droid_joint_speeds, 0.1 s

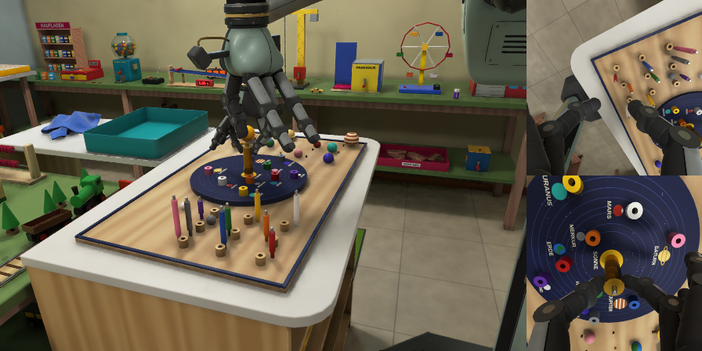R joints 92 2 -106 71 -74 4 160, 576 23 97, 6 0 -100, 100 0 6, 16, tips 0 -19 144, 23 83 143, 0 15 146, -23 83 143. L joints -25 121 27 128 -70 21 -61, 406 359 254, 0 -1 -100, 89 -45 0, 30, tips 0 25 145, 23 -101 131, 0 -23 147, -23 -101 131. Torso joints 759. Base. Camera 162 891 435, 36 -84 -40, -92 -38 -3

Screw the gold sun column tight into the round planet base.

[0.00, -0.02, 0.00, -0.05, 0.00, 0.01, 0.00, 0.99, 0.000, 0.000, 0.000, 0.000, 0.000, 0.000, 0.000, 0.000, 0.000, 0.000, 0.000, 0.000, 0.00, 0.00, 0.00, 0.00, 0.00, 0.00, 0.00, 0.76, 0.000, 0.000, 0.000, 0.000, 0.000, 0.000, 0.000, 0.000, 0.000, 0.000, 0.000, 0.000, 0.000, 0.000, 0.000, 0.00]
